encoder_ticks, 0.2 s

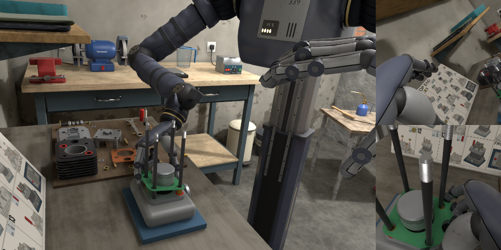R joints 39 39 -80 113 -2 -66 123, 493 -66 929, 25 49 -84, 90 -44 1, 50, tips 16 1 125, 16 88 126, 7 44 63, -10 42 56, -22 42 51. L joints 55 38 -23 56 120 -96 -75, 592 259 1191, 3 -64 -76, -4 76 -65, 96, tips 15 12 123, 21 -106 124, 4 -106 125, -13 -107 122, -28 -104 102. Torso joints 837. Base. Camera 895 335 1286, -72 -58 -36, -65 76 7
2492,2487,1138,3328,2025,1297,3447,50,16,1,125,16,88,126,7,44,63,-10,42,56,-22,42,51,2678,2482,1790,2686,3414,957,1191,96,15,12,123,21,-106,124,4,-106,125,-13,-107,122,-28,-104,102,837,0,0,2048

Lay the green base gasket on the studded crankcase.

2490,2484,1136,3320,2027,1300,3447,37,16,3,124,16,87,126,7,44,63,-11,42,56,-21,42,51,2681,2480,1789,2680,3413,955,1190,96,15,12,123,21,-106,124,4,-106,125,-13,-107,122,-28,-104,102,837,0,0,2048
